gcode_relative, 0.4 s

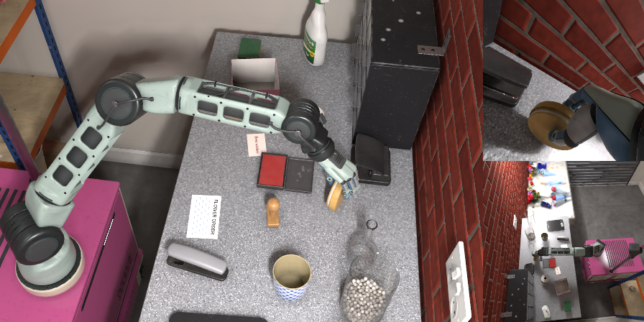R 1048 81 984, 6 -3 -100, 93 -35 7, 30, tips 13 17 105, 17 60 105, 4 60 105, -10 62 102, -23 66 92. Camera 928 -736 2094, -9 61 -79, 99 15 -1

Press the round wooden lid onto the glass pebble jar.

G91 G1 X0.0 Y0.0 Z0.0 A0.0 B0.0 C0.0 S7.9
M100 (thumb) -0.4 2.2 0.1
M100 (index) 0.0 -4.5 0.0
M100 (middle) 0.0 -6.0 0.1
M100 (ring) 0.0 -6.1 0.0
M100 (little) -0.1 -3.8 0.0
